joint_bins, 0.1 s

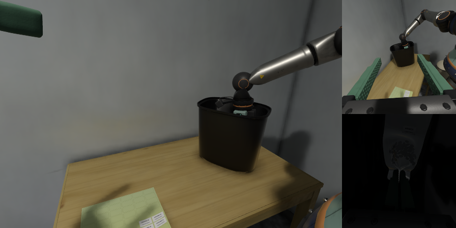R joints 59 104 -86 111 -90 70 19, 238 -501 86, -11 3 -99, -21 -98 -1, 2. L joints 62 23 -23 86 -59 88 -51, 435 37 456, -26 -95 -17, -95 28 -13, 80. Torso joints 291. Camera 242 136 433, 38 -85 -36, -92 -40 -2

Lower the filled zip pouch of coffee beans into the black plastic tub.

128 128 128 128 128 127 128 115 128 128 128 128 128 128 128 255 128
